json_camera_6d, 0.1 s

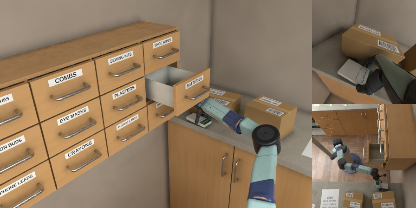R 244 84 1640, -18 73 66, 67 -40 63, 57, tips 15 11 124, 23 84 125, 6 82 125, -9 41 58, -21 41 52. Camera 1785, -4 -89 -46
{"arm": {"position": [0.244, 0.084, 1.640], "rotation": [-0.720, -0.555, 0.416, 0.670, -0.400, 0.625], "gripper": 0.057, "thumb": [0.015, 0.011, 0.124], "index": [0.023, 0.084, 0.125], "middle": [0.006, 0.082, 0.125], "ring": [-0.009, 0.041, 0.058], "little": [-0.021, 0.041, 0.052]}}

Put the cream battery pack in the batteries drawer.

{"arm": {"position": [0.242, 0.070, 1.619], "rotation": [-0.748, -0.582, 0.319, 0.618, -0.436, 0.654], "gripper": 0.042, "thumb": [0.016, 0.031, 0.121], "index": [0.023, 0.074, 0.125], "middle": [0.006, 0.072, 0.123], "ring": [-0.010, 0.042, 0.057], "little": [-0.021, 0.041, 0.052]}}
